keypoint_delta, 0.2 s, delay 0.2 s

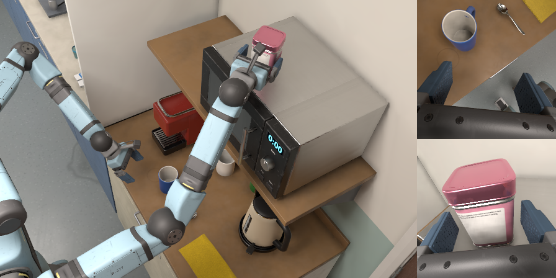R 191 882 987, 48 9 87, 88 0 -48, 94. L -209 1470 1007, 62 77 -14, -22 1 -97, 94. Camera 1658, 4 78 62, 100 -5 0

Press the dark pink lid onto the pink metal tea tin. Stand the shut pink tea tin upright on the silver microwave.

R467492438499499500499499500 L500500500
